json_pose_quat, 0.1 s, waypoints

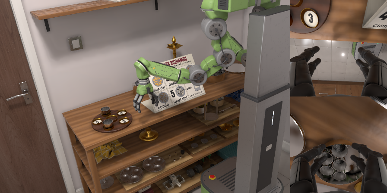R 455 -262 85, 0 0 -100, -43 90 0, 66, tips 18 -41 146, 18 42 147, -18 41 147, -18 -41 147. L 278 525 121, 0 0 -100, 1 -100 0, 99, tips 18 58 147, 18 -58 147, -18 -58 146, -18 58 146. Base. Camera -949 1194 883, 79 -43 -45, -52 -85 -9
{"right": {"position": [0.455, -0.262, 0.085], "rotation": [0.002, -0.222, 0.975, 0.001], "gripper": 0.066, "thumb": [0.018, -0.041, 0.146], "index": [0.018, 0.042, 0.147], "middle": [-0.018, 0.041, 0.147], "ring": [-0.018, -0.041, 0.147]}, "left": {"position": [0.278, 0.525, 0.121], "rotation": [0.002, -1.000, -0.007, 0.002], "gripper": 0.099, "thumb": [0.018, 0.058, 0.147], "index": [0.018, -0.058, 0.147], "middle": [-0.018, -0.058, 0.146], "ring": [-0.018, 0.058, 0.146]}, "base": [0.000, 0.000, 0.000]}

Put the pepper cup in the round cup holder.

{"right": {"position": [0.451, -0.260, 0.075], "rotation": [0.002, -0.225, 0.974, 0.001], "gripper": 0.065, "thumb": [0.018, -0.040, 0.146], "middle": [-0.018, 0.042, 0.146], "ring": [-0.018, -0.042, 0.146]}, "left": {"rotation": [0.002, -1.000, -0.003, 0.000], "middle": [-0.018, -0.058, 0.147], "ring": [-0.018, 0.058, 0.147]}}
